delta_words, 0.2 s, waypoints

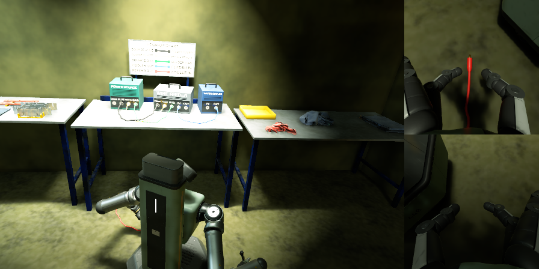R 326 1451 1181, -27 75 60, 91 -1 42, 43, tips 0 -31 144, 23 101 131, 0 30 146, -23 100 131. L -310 1556 1637, 69 71 -12, -23 6 -97, 35, tips 0 27 145, 23 -102 130, 0 -25 147, -23 -101 131. Base. Camera 1669, 3 41 91, 100 -7 0

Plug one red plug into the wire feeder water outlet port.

R right 0 tipaway 0 open 1t500500500i500502498m500500500r500503497 L down 20 away 1 tipaway 0 open 1t500500500i500500500m500500500r500498498 B500500500
